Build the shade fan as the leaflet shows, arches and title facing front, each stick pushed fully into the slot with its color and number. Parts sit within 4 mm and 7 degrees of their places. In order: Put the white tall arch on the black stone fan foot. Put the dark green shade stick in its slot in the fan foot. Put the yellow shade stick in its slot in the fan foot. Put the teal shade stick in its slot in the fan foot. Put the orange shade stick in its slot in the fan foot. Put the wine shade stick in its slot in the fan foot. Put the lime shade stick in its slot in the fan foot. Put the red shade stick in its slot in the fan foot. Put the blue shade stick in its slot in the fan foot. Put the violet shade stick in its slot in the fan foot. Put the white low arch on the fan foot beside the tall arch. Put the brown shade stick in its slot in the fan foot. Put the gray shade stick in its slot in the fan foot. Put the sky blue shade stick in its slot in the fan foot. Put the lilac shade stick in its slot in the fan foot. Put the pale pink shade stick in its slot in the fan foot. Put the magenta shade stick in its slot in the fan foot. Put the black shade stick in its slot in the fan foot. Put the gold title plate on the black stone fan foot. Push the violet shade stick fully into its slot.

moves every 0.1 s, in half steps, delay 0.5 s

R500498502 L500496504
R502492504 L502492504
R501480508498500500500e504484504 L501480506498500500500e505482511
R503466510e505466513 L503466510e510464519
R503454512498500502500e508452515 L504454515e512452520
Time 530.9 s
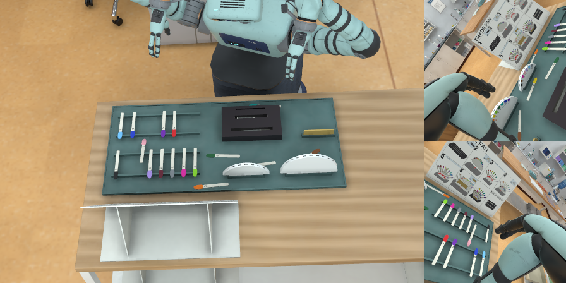C555 R446826569500600500464500407080t513490603i518589604m503590605e415823639 L546827542500600500536500593081t513510603i518411604m503410605e606836571

R503450508e511446513 L503450510e508448519
R502446504e513444512 L500446504498500502500e502444518
R500450500e511448509 L498448500e502446516
R498454500e509450509 L500452500500500500500e502448514
R498456502498500500500e507452511 L500456502e502450514
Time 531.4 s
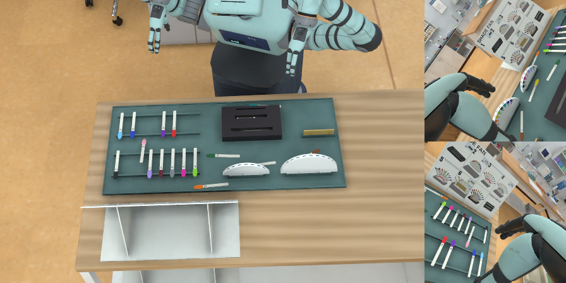C555 R447819571500600499464499407080t513490603i518589604m503590605e416815642 L547821544500600499536501593081t513510603i518411604m503410605e608828575

R500458504e507454509 L500458504e503452512
R500460502e507454507 L500460502e503456510
R500460500e509454507 L500460502e503454510
R500460500e509454505 L500458502e501454512
R498458502e509456505 L500458500e499454510
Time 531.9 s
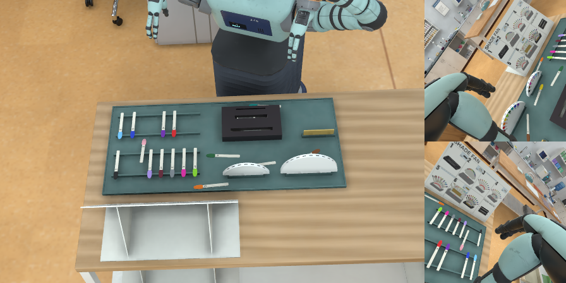C555 R447805571500600498464498407080t513490603i518589604m503590605e420800647 L547807544499600499536501593081t513510603i518411604m503410605e609812581

R498462502500500500500e507458505 L500462502e501456510
R500464502e508458503 L500462502e501458508
R500460500e510458503 L500460500e497456508
R498460500e512458503 L498460500500500500500e497456508
R498464500500500500500e510460503 L498462500e497458508
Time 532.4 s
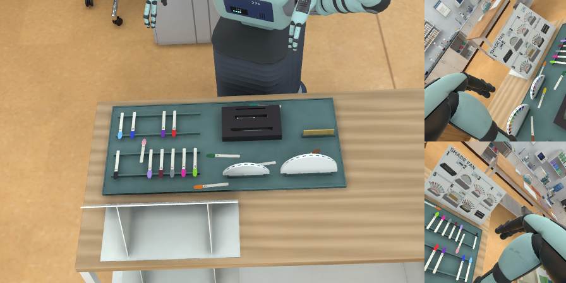C555 R447793571500600498464498407080t513490603i518589604m503590605e422786650 L547795544499600499536501593081t513510603i518411604m503410605e610799585

R498466500e508460501 L498464500e497460506
R498466500e508460501 L498466500500500500500e497460506
R498470500500500500500e506462501 L498470500e499462506
R498480500e504472500 L498480500500500500500e500472502
R498492498500500498500e502486496 L500490498e498488498
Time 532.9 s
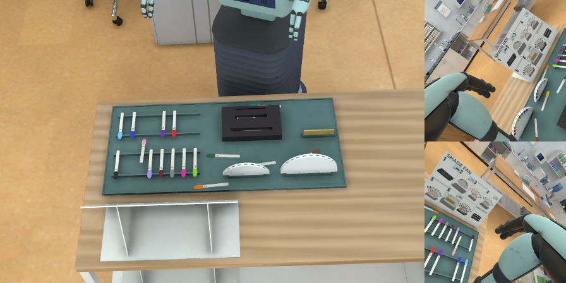C555 R447784570500600499464499407080t513490603i518589604m503590605e425774652 L547786543500600499536501593081t513510603i518411604m503410605e611787588

L500498498500500500500
R498498500500500500500
L500494504500500500500
R501492506
hold
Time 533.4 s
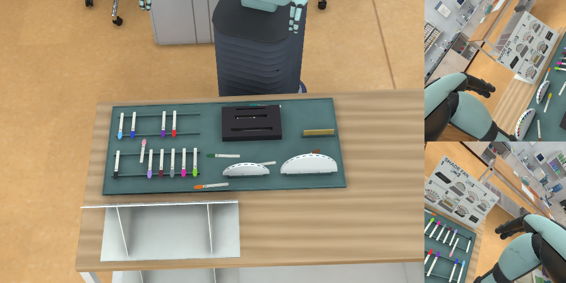C555 R447778569500600500464500407080t513490603i518589604m503590605e426766653 L547780543500600500536500593081t513510603i518411604m503410605e611778589

B505501506
B518502520
B531504534
B540506544
R500504482 B543507547
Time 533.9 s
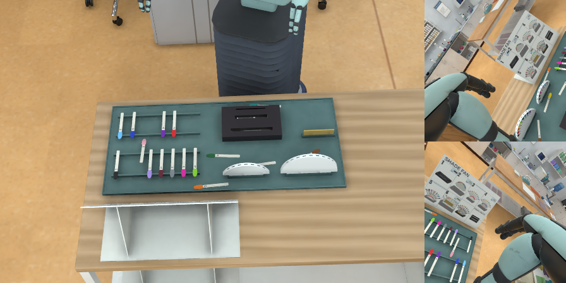C555 R447778569500600500464500407080t513490603i518589604m503590605e426766653 L547780543500600500536500593081t513510603i518411604m503410605e611778589

B540507543
B529505532
B514502516
hold
hold
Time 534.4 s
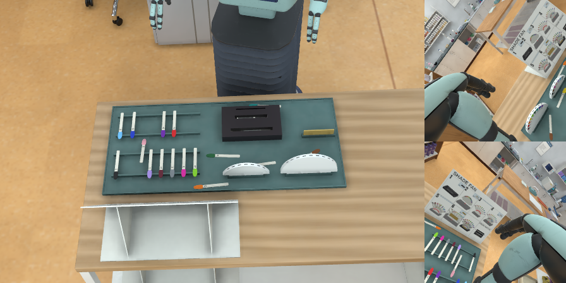C555 R458779541501600500476500403080t513490603i518589604m503590605e428766622 L561781528500600501524499597081t513510603i518411604m503410605e619779584

hold
L496504485
hold
hold
hold
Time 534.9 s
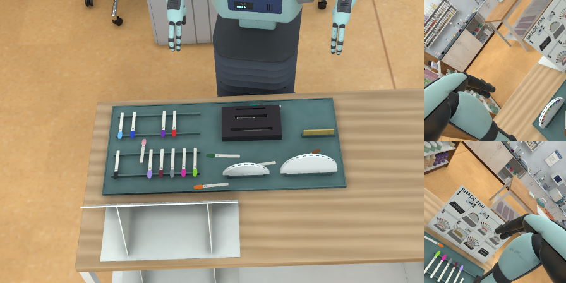C555 R466777533500600499482499402080t513490603i518589604m503590605e429765610 L569779526500600499518501598081t513510603i518411604m503410605e624778582

hold
hold
hold
R500502496500500498500
R509506495501500492500
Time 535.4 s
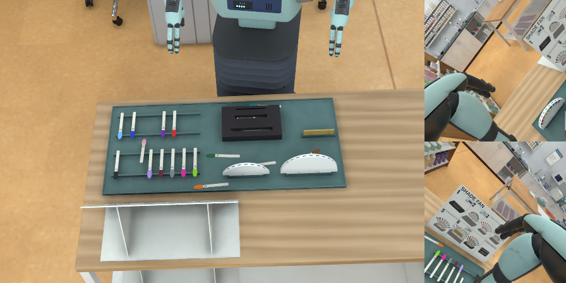C555 R466779530500600500482500402080t513490603i518589604m503590605e430766609 L569780523500600500518500598081t513510603i518411604m503410605e623778582

R520508498500498484500
R532512500501498476500e495510491
R543516497502500464500e493512491
R555516496504500452500e487520486
R567516498507502440500e484528482
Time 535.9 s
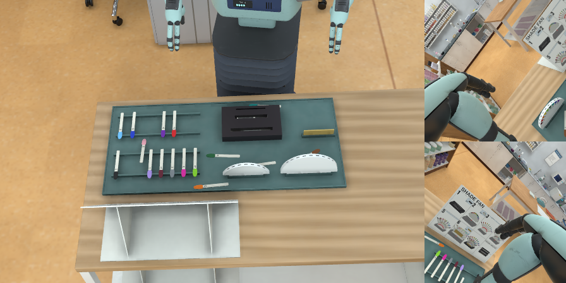C555 R466779530503600500482501402080t513490603i518589604m503590605e429766608 L569780523500600500518500598081t513510603i518411604m503410605e623778581

R574510501514506429500e480534482
R578500503520508418500e478536481
R576484507527512407500e474540483
R567466510540518396500e472546483
R552448506553522387500e472550485
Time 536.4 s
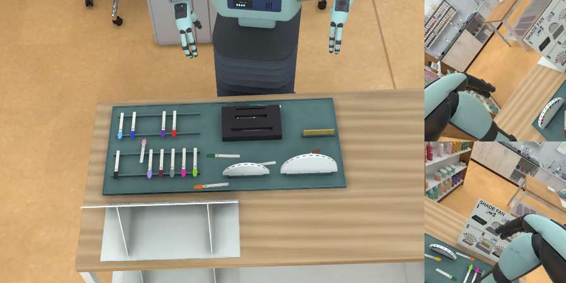C555 R484784529546589505484513402080t513490603i518589604m503590605e426771606 L569780523500600500518500598081t513510603i518411604m503410605e623778582

R529436497566526381500e469554486
R502432484579528376500e469556488
R469434468592526372500e469558492
R437450454602524369500e468558496
R410478441610524368500e468562498
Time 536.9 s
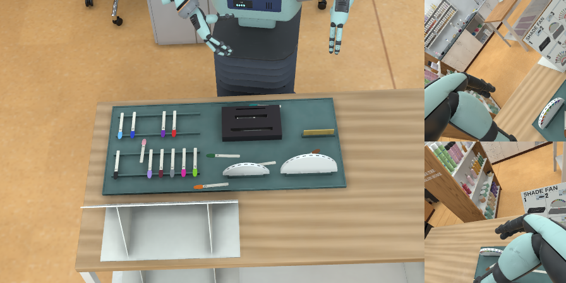C555 R504774529599510510502557418080t513490603i518589604m503590605e420781602 L569780523500600500518500598081t513510603i518411604m503410605e623778582

R393514433616522367500
R387554436618522367500
R388592445620522369500
R400624462618522373500
R415646486615526379500
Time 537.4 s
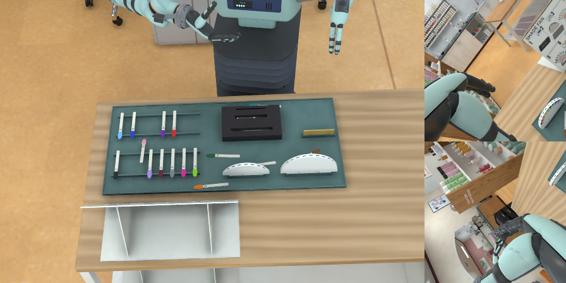C555 R488760515544428447575562478080t513490603i518589604m503590605e411795601 L569780523500600500518500598081t513510603i518411604m503410605e623778582

R432658510612530388500e478546520
R440648527601534407500e482540518
R440624533588536434500e486526516
R439598537578532457500e490516513
R447580544570524470500e493514509
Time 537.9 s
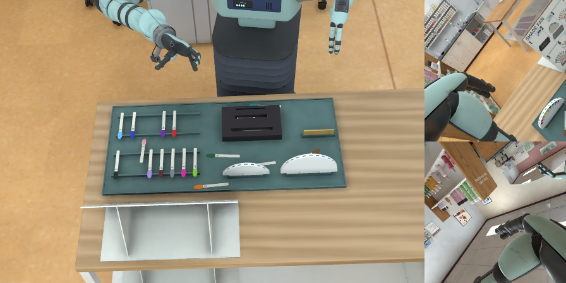C555 R460790502480507402594473479080t513490603i518589604m503590605e403810605 L569780523500600500518500598081t513510603i518411604m503410605e623778582

R460564552563516477500e495514505
R471552555555510480500e495512507
R480540554548506483500e498508504
R486530551542502487500e498508504
R491520545534500488500e500506498
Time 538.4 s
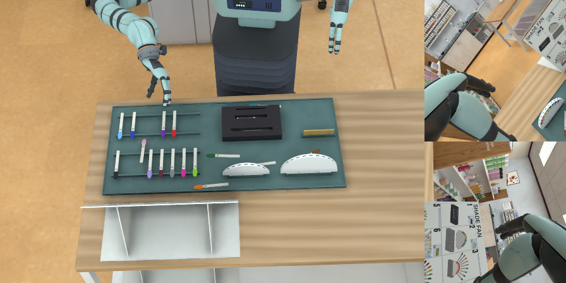C555 R444825512484584449557465425080t513490603i518589604m503590605e399817611 L568780523500600500518500598081t513510603i518411604m503410605e623778582

R494512536527500491500e500504500
R495506528521498494500e500502500
R498502520513498495500e503502494
hold
hold
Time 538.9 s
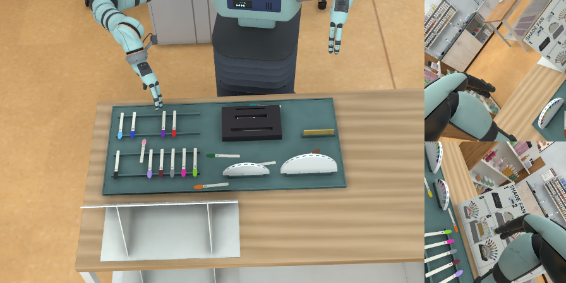C555 R439837527497599490549492413080t513490603i518589604m503590605e397820613 L568780523500600500518500598081t513510603i518411604m503410605e623778582

hold
hold
hold
hold
R502494504
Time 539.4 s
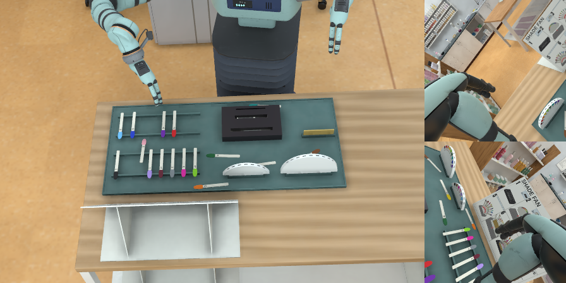C555 R438839531500600500550500413080t513490603i518589604m503590605e397820614 L568780523500600500518500598081t513510603i518411604m503410605e623778582

hold
hold
hold
hold
Li501500500
Lm501500500
Li502500500m502500500
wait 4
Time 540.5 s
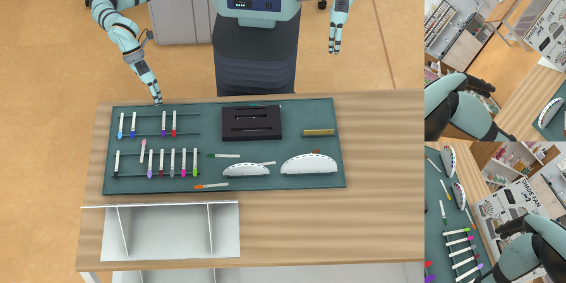C555 R438838532500600500550500413080t513490603i518589604m503590605e397820614 L568780523500600500518500598081t513510603i520411604m505410605e623778582

hold
L498518496500498502500t500495501i500508501m500506500
L496542485500498504500t500489501i500514501m500511500
L491562473501496508500t500488501i500514501m500512500
L488576462501496510500t500487500i500511500m500512500
L487582456501496510500t500489500i500511500m500512500
L485584456501494512500t500488500i500511500m500512500
L485586458501494512500t500488500i500511500m500512500
L487588460501494512500t500489500i500505500m500510500
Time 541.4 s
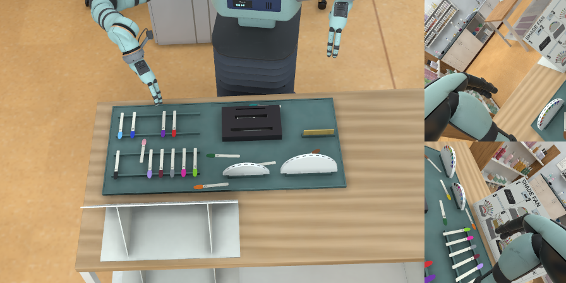C555 R438838532500600500550500413080t513490603i518589604m503590605e397820614 L567789520496600500516500599067t513501605i520424606m505420605e625782580

L488588464499494512500t500497500i500505500m500505500
L490590467499494510500t500497500i500502500m500503500
L490594469501496510500i500503499
L489594473501496512500t500491498i500505499m500505499
L491594475499494512500t500498500i500501500m500501500
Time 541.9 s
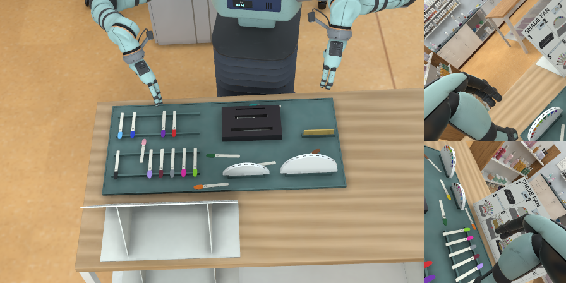C555 R438838532500600500550500413080t513490603i518589604m503590605e397820614 L563814507486599502511500599034t513484605i520439606m505437605e627793575

L493596477499494512500i500499500
L496596481501494512500
L496596485501494510500e495540487
L497586490499494510500
L499572494499496508500
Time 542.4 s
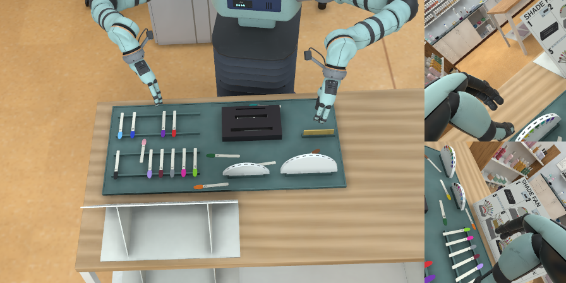C555 R438838532500600500550500413080t513490603i518589604m503590605e397820614 L559837498477597501506500600023t513479604i520443605m505442605e627805570

L500554498500498504500
L500534500500498502500
L500516502
hold
hold
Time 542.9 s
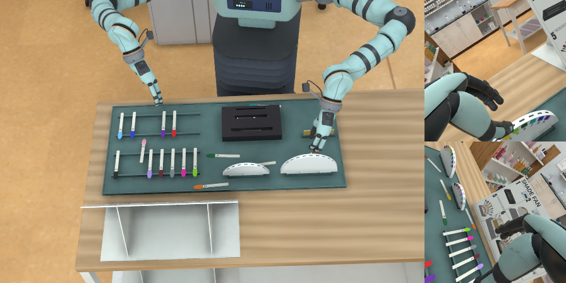C555 R438838532500600500550500413080t513490603i518589604m503590605e397820614 L558865493467594500501500600026t513480605i520441605m505441605e627816568

hold
hold
hold
L502494504
hold
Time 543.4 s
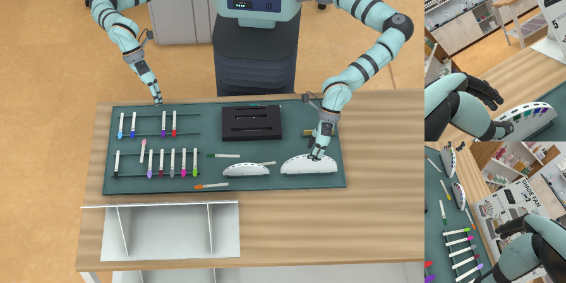C555 R438838532500600500550500413080t513490603i518589604m503590605e397820614 L558871493466594500500500600026t513480605i520441605m505441605e627819567

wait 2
L504508498
L504520496500500502500
L504522498500502502500
L502520500
L502518502
L502514502
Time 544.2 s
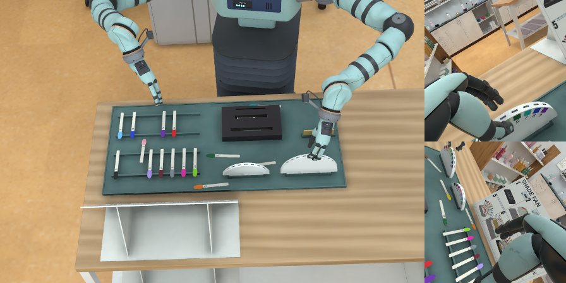C555 R438838532500600500550500413080t513490603i518589604m503590605e397820614 L558871493466594500500500600026t513480605i520441605m505441605e627819567

hold
L500500502
hold
hold
Lt501493500i498505501m498505500
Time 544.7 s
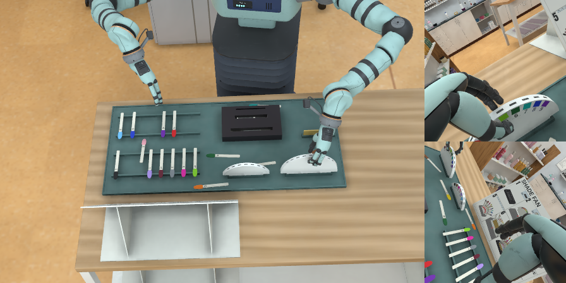C555 R438838532500600500550500413080t513490603i518589604m503590605e397820614 L558877492465594500501500600026t513480605i520441605m505441605e627822567

Lt501490500m498506501
Lt501490500i499506500m498506501
Lt500492500i500506500m499506501
Lt500495500i500506500m500508499
Lt500495500i500506500m501508499
Lt500492498i499506499m501509497
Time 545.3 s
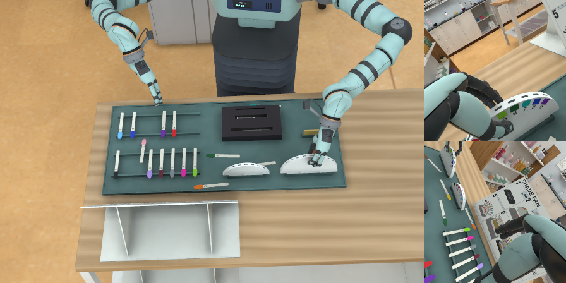C555 R438838532500600500550500413080t513490603i518589604m503590605e397820614 L558878492465594500501500600018t513475605i518444606m504444606e627822567

Lt500488496i499506499m501510496
Lt499488496i499506499m500511495
Lt499487496i499507499
Lt499484495i499508498
Lt499482494m501510495
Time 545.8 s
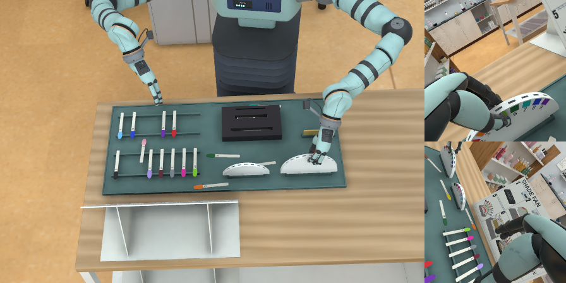C555 R438838532500600500550500413080t513490603i518589604m503590605e397820614 L558878492465594500501500600008t513471606i518451606m504451607e627822567

L502496502
L502488502
L502478502
L500468504
L497462508498500500500
L486448516496500500500
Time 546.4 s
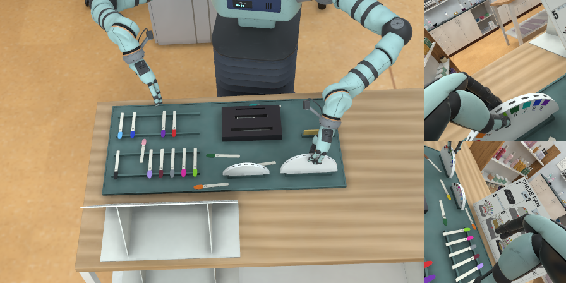C555 R438838532500600500550500413080t513490603i518589604m503590605e397820614 L558878492465594500501500600007t512471606i517452607m503452607e627822567

L470438533496500500500
L449438554494500499500
L431446572492500499500
L422456583492500499500
L415466587492500499500e466480478
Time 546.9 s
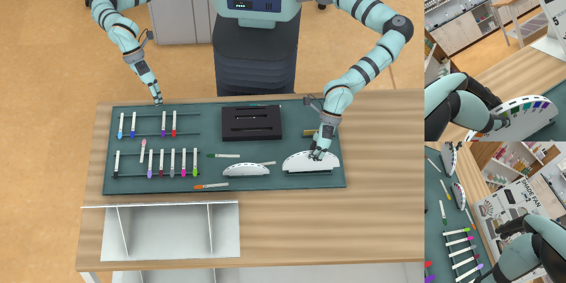C555 R438838532500600500550500413080t513490603i518589604m503590605e397820614 L557869494466594499501501600007t512471606i517452607m503452607e628818568

L413476588492500499500
L413486590492500499500
L415500591492500499500
L420512585492502499500
L436528567494502501500
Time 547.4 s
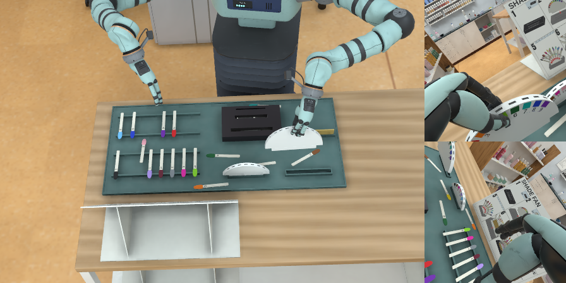C555 R438838532500600500550500413080t513490603i518589604m503590605e397820614 L541857510467594492500508600007t512471606i517452607m503452607e624812566

L458544547496500502500
L481544526496500500500
L497534510e485522494
L502516502
L502502502
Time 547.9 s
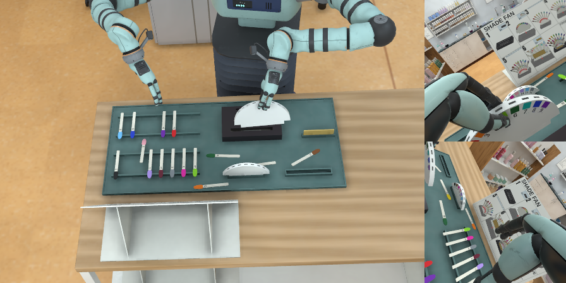C555 R438838532500600500550500413080t513490603i518589604m503590605e397820614 L518858533467593485501516599007t512471606i517452607m503452607e605813556

hold
hold
L506500501498502504500
L508504499495502505500
L510506499495502505500
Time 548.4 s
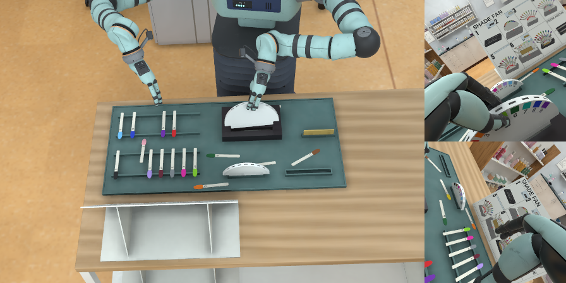C555 R438838532500600500550500413080t513490603i518589604m503590605e397820614 L513867537468593483500519598007t512471606i517452607m503452607e600818554

L508504499496502504500
L504502500496500502500
L502500502
L502500502
hold
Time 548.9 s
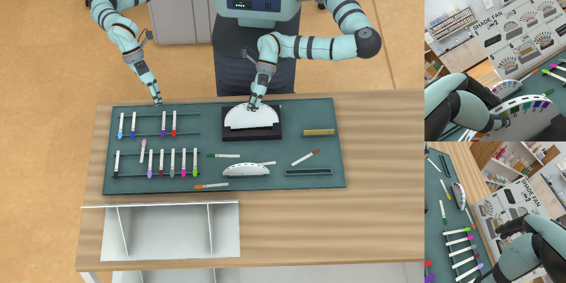C555 R438838532500600500550500413080t513490603i518589604m503590605e397820614 L514869537464591481501521598007t512471606i517452607m503452607e602820554

L502500502
L502500504
L501500506
L499498506
L499498506
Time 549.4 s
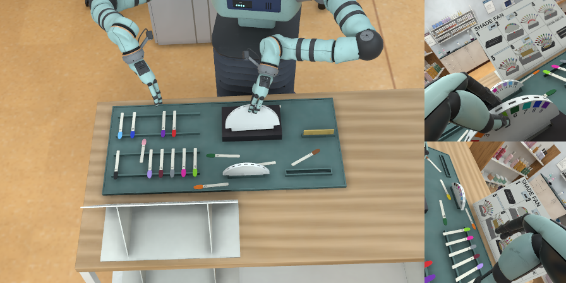C555 R438838532500600500550500413080t513490603i518589604m503590605e397820614 L515870537464591479501523597007t512471606i517452607m503452607e603821554

L500498504502500500500
L501500494510500501500
L504500484516500502500
L505498491512500503500
L502496498
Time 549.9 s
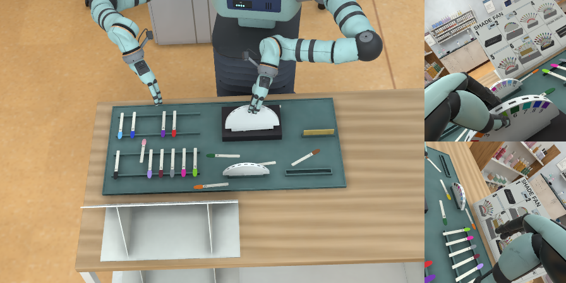C555 R438838532500600500550500413080t513490603i518589604m503590605e397820614 L514871537464591479501523597007t512471606i517452607m503452607e602822554

L502496502500500500500
hold
L502496502
L502500496506500501500
L505502491512500501500
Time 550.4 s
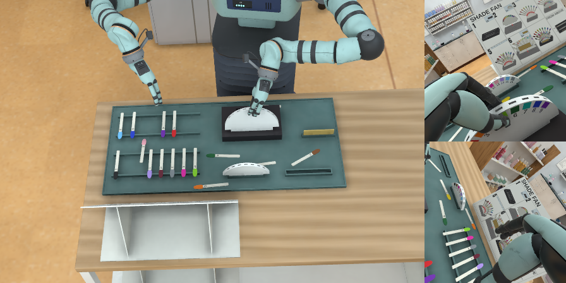C555 R438838532500600500550500413080t513490603i518589604m503590605e397820614 L514872535462592487501514599007t512471606i517452607m503452607e604822555

L507504489512500501500
L505504493508500503500
L502504496506500503500
L502502500504500500500
L502500502
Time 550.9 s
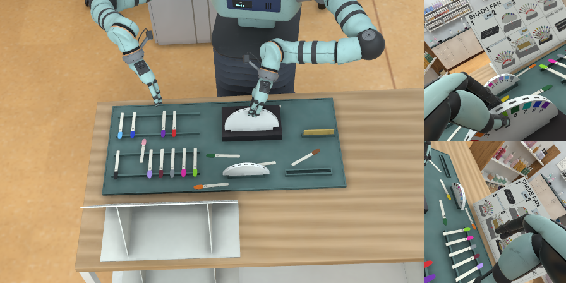C555 R438838532500600500550500413080t513490603i518589604m503590605e397820614 L515873534462592493501508600007t512471606i517452607m503452607e605821555

hold
hold
hold
hold
L502498502
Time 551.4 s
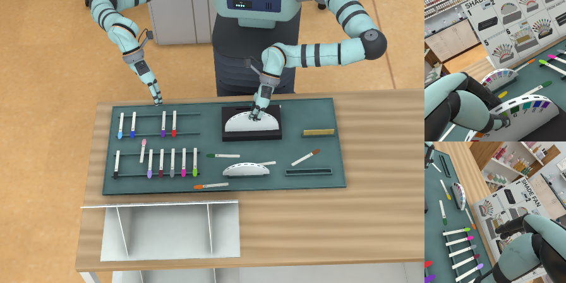C555 R438838532500600500550500413080t513490603i518589604m503590605e397820614 L515874533461592496501504600007t512471606i517452607m503452607e606822555

hold
hold
hold
Ri501500500
Rm501500500
Ri502500500m502500500
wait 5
Lt499497499i500504499m500505498
Lt501500500i500501500m500501500
Lt500501500i500499500m500499500
Lt500501500i499498500m500498500
Lt499501500i499497500m500497500
Lt500502500i499497500m500497500
L502498502t500506499i500492499m500493499
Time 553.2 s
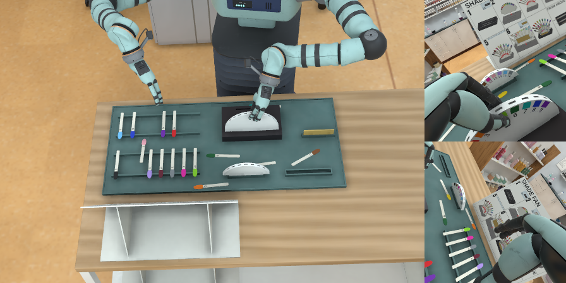C555 R438838532500600500550500413080t513490603i520589604m505590605e397820614 L515874533461592496501504600008t512473606i517452607m503452607e606822555

Lt500507499i502490499m501492499
Lt500505499i503494499m502494499
Lt500502499
hold
hold
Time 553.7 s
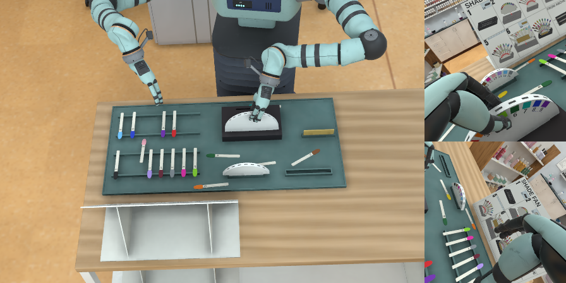C555 R438838532500600500550500413080t513490603i520589604m505590605e397820614 L515874533461592496501504600014t512475606i516448607m503448607e606822555

L504492502i501501500
L508480503
L512472501e507476505
L514470502
L516470500
L519472494
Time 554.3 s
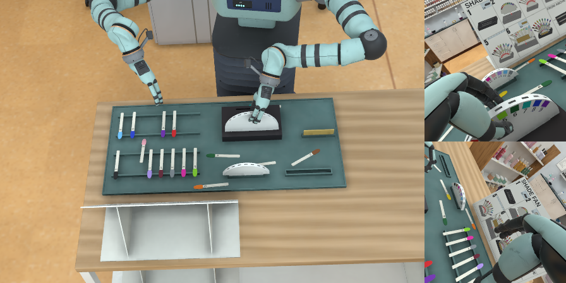C555 R438838532500600500550500413080t513490603i520589604m505590605e397820614 L515874533461592496501504600026t512480604i519441606m505441606e606822555

L521478488
L522484484
L518490486
hold
hold
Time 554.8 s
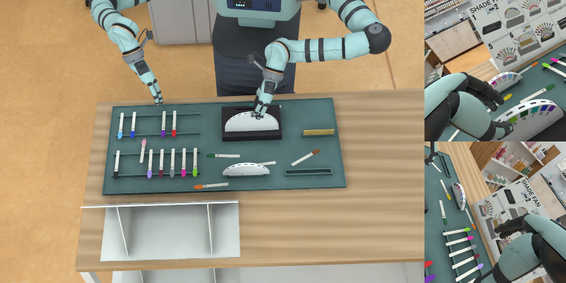C555 R438838532500600500550500413080t513490603i520589604m505590605e397820614 L519867532461592496501504600025t512480604i520442606m505441606e610816557

hold
Li500498500m501501499
Lt500507501i499490501m500507495
Lt500518502i497480501m499519481
Lt500526500i494474499m499520468
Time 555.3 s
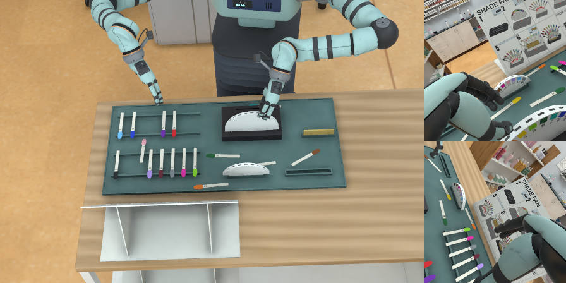C555 R438838532500600500550500413080t513490603i520589604m505590605e397820614 L522865529461592496501504600025t512480604i520442606m505441606e613815559

Lt501524498i494478497m499513467
Li498487497m501504476
Li498495498m501501491
Lt500503499m501501495
Li498500500m500500497
L496502502500500498500t500495501i499504501
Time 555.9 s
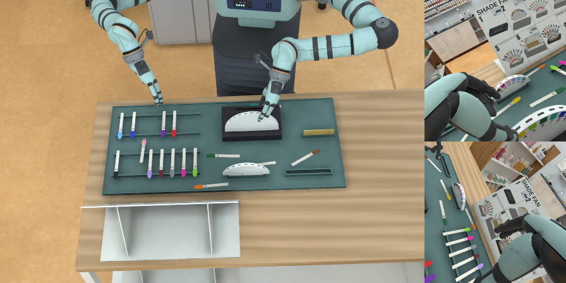C555 R438838532500600500550500413080t513490603i520589604m505590605e397820614 L522865529461592496501504600051t512503605i515416606m504463575e613815559

L484508500500500496500t500491499i499509497
L474510501501502494500t500487494i500512493
L469508506499502492500t500487488i500512487
L469506510499500492500t500489488i501510489
L468504512501500494500t500489491i500510493
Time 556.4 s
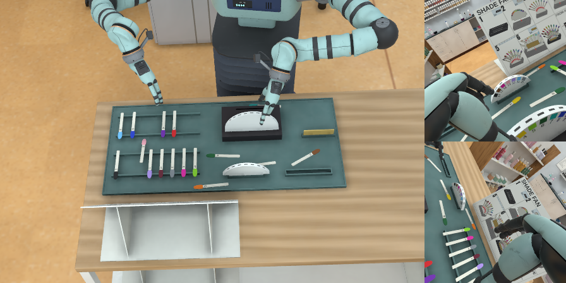C555 R438838532500600500550500413080t513490603i520589604m505590605e397820614 L522865529462592497501504600058t513509604i513413605m505463563e613815559

L469502510501500494500t501489496i501510498
L469502506499500492500t501491498i501509499
L468504502499502492500t501490500i501505500
L468506498501502494500i500505500
L470508495501500494500t499503500i500502499
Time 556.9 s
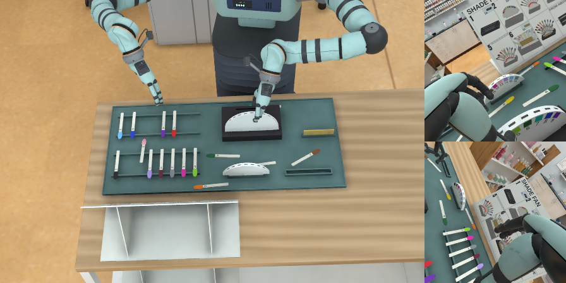C555 R438838532500600500550500413080t513490603i520589604m505590605e397820614 L513869531468595497502503600029t513490592i513433592m505463562e602816554

L475510491499500494500t500500498i501507497m500500498
L475510487499502494500t500501500i500502500m500501500
L478512485501502494500t500497500
L480514484501500494500t500499500i500500501m500500501
L480514482499500494500t500494498i501506498m500499498
